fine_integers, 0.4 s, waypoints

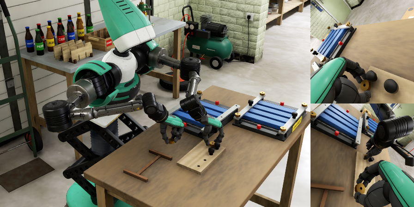R 459 -258 110, 0 1 -100, 49 87 0, 17, tips 15 32 124, 24 63 125, 6 64 125, -10 42 56, -22 41 51. L 575 -87 33, 0 0 -100, -71 -71 0, 25, tips 15 -27 124, 24 -67 125, 6 -66 125, -10 -40 66, -22 -39 60. Base. Camera 995 -1469 940, -40 80 -45, 90 44 0
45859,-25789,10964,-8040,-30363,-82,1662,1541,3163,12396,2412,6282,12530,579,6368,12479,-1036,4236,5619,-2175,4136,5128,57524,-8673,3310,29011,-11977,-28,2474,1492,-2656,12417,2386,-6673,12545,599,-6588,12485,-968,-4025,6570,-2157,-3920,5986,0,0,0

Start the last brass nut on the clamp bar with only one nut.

45847,-25781,10985,-8041,-30364,-82,185,1718,4895,11861,2217,5363,12247,579,5491,12108,-1057,4262,5583,-2134,4133,5127,57521,-8662,3100,29009,-11974,-18,1711,1492,-3056,12417,2386,-6173,12545,698,-6436,12498,-971,-4038,6573,-2140,-3919,5990,7,0,1
